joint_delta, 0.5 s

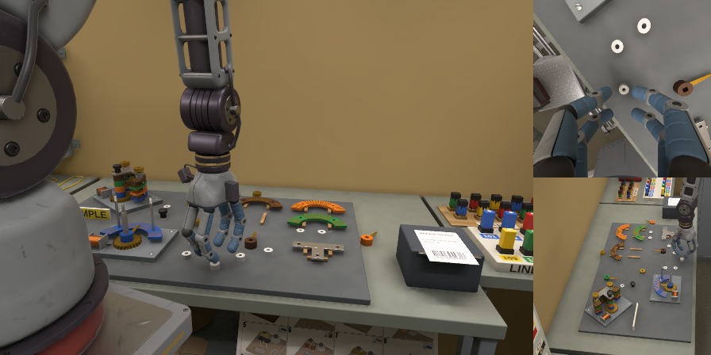R joints -1 35 137 1 8 15, 596 8 61, -1 0 -100, 97 -26 -1, 27, tips 18 -21 147, 18 21 146, -18 21 147, -18 -22 146. Torso joints 498. Base. Camera 84 -312 388, 87 38 -31, 40 -92 1

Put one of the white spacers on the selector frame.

R515508496497497476501t500500500i500501500m500500500r500500500 B500500500
